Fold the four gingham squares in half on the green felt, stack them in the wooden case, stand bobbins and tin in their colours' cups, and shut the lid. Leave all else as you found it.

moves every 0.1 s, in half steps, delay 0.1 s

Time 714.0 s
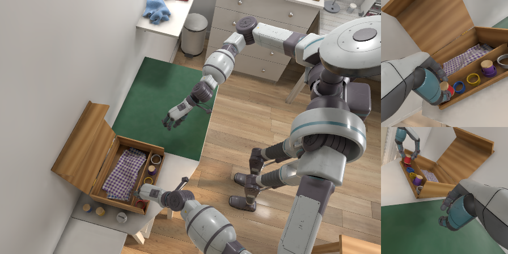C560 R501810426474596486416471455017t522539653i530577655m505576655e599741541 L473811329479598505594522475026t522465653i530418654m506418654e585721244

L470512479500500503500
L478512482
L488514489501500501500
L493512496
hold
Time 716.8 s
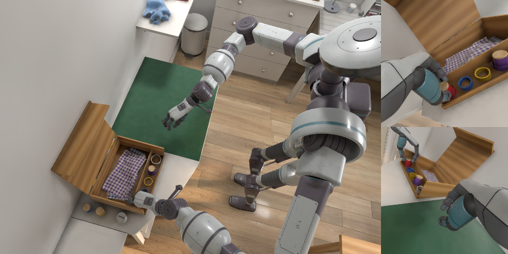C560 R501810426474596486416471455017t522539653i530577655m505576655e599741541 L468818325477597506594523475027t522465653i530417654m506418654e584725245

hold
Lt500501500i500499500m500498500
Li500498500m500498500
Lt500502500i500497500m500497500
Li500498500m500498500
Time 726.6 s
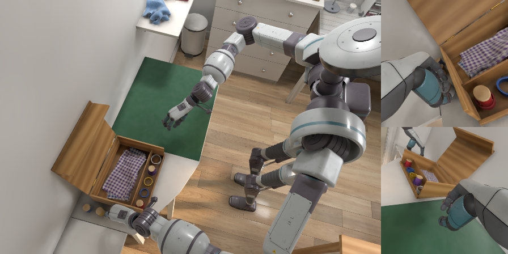C560 R501810426474596486416471455017t522539653i530577655m505576655e599741541 L447817309488599503596513475036t522471653i530414655m505415654e575729251

L503440500501500501500
L506436500
L509438503501500501500
L511442505501500501500
L513452510503500503500
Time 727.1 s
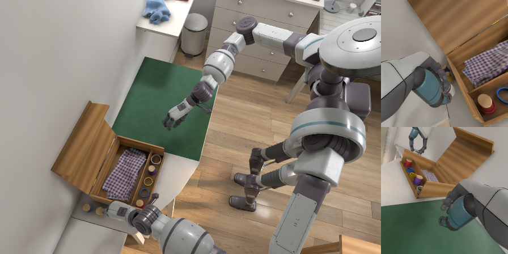C560 R501810426474596486416471455017t522539653i530577655m505576655e599741541 L449800310486599504596515475036t522471653i530414655m505415654e578721247

L516462515
L520472528501500504500
L526478539
L529484550500498503500
L531486555500498503500t500491499
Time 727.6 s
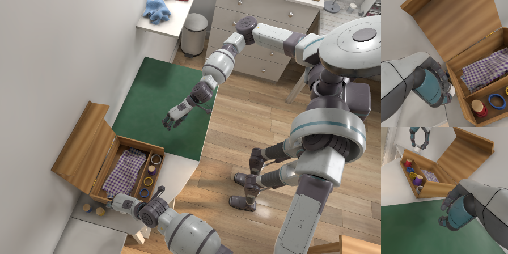C560 R501810426474596486416471455017t522539653i530577655m505576655e599741541 L454794318483598504595518476036t522471653i530414655m505415654e580718245

L531492555501500504500
L529496550
L528502549503500503500e496506504
L526506550
L526506550501498504500
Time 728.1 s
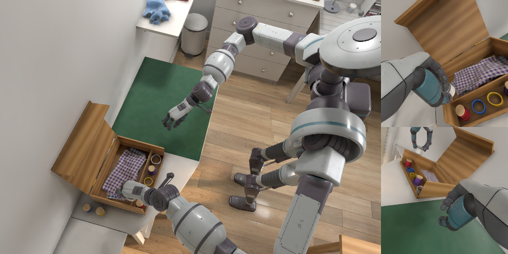C560 R501810426474596486416471455017t522539653i530577655m505576655e599741541 L461793331480598506595521476036t521472653i530415654m505415654e580720246

L526510550
L526510550500500503500
L524508550501500504500
L525510552
L526512550500498503500
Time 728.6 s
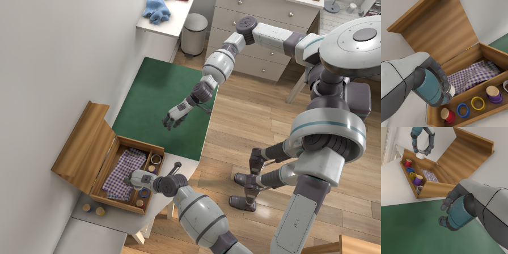C560 R501810426474596486416471455017t522539653i530577655m505576655e599741541 L467796344477597506594524477036t521472653i530415654m505415654e579727248

L524512550500498503500
L524512550501498504500
L524512550501500504500
L525512552500500503500
L525510552500500503500e489536523
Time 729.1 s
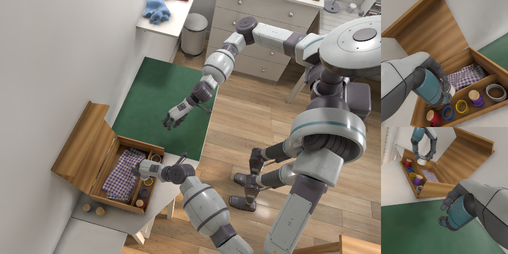C560 R501810426474596486416471455017t522539653i530577655m505576655e599741541 L473799357474596506594527479036t521472653i530415654m505415654e577737253

L525510552500498503500e491538524
L525510555501498504500e491540527
L527512556
L525512555500500503500
L522514552500498503500
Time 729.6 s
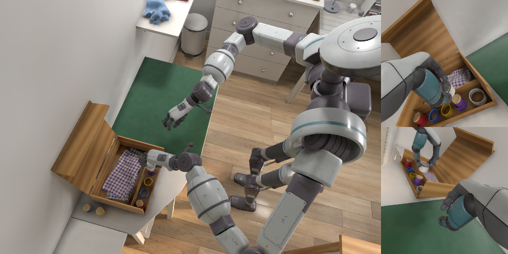C560 R501810426474596486416471455017t522539653i530577655m505576655e599741541 L479801371471596507593530480036t521472653i530415654m505415654e575748260

L521518548500498503500
L516522544500498503500
L513530538
L512538534
L507540521
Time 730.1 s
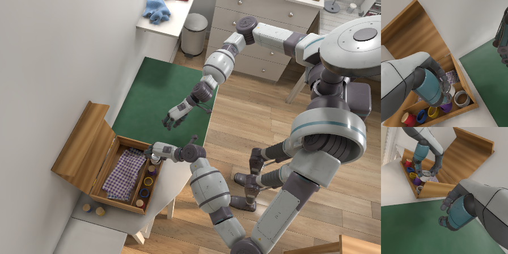C560 R501810426474596486416471455017t522539653i530577655m505576655e599741541 L483808382469595506593531481036t521472653i530415654m505415654e574759268

L503536511e503516511
L501526504
L500518500
Lt500490498m501502500
hold
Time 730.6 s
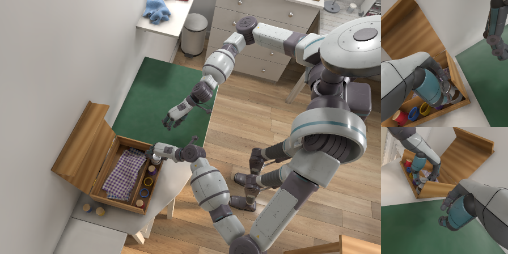C560 R501810426474596486416471455017t522539653i530577655m505576655e599741541 L484815383469595506593531481036t521471653i530415654m506415654e575762270

hold
hold
hold
L500500503
L500502506
L500504506
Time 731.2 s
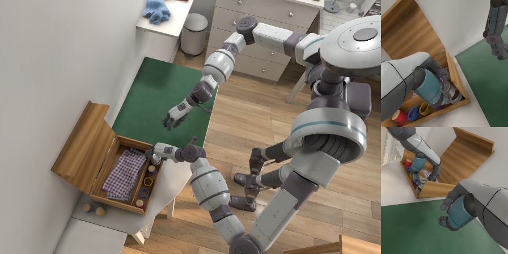C560 R501810426474596486416471455017t522539653i530577655m505576655e599741541 L484815384469595506593531481036t521471653i530414655m506414655e575762270

L500506506
L501506504
L501508504
L500508500
L500508500
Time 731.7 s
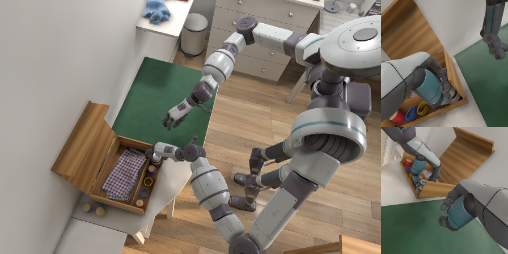C560 R501810426474596486416471455017t522539653i530577655m505576655e599741541 L484816385469595506593531481036t521471653i530414655m506414655e575764271

L500508500
L500508500t502491498i499506499m500504499
L500508500
L500508500
L500508500
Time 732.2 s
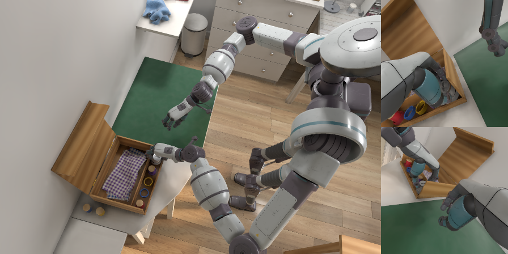C560 R501810426474596486416471455017t522539653i530577655m505576655e599741541 L484818385469595506593531481036t522471653i530414655m506415655e576765272

L500508500
hold
hold
L500500500
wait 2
Lt499508500i500501500m500500501
Lt499509500i500501500m500501500
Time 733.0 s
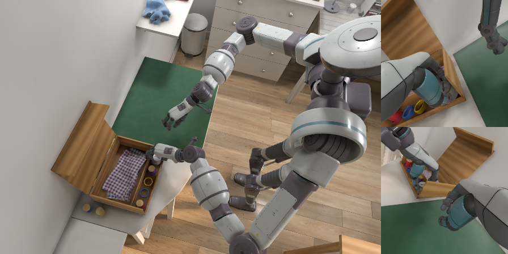C560 R501810426474596486416471455017t522539653i530577655m505576655e599741541 L484819385469595506593531481036t522472653i529414655m506415655e576765272

Lt499509500i499500500m500500499
Lt499507500i500499500m500500499
Lt500501500
Lt500499500
Lt500497500
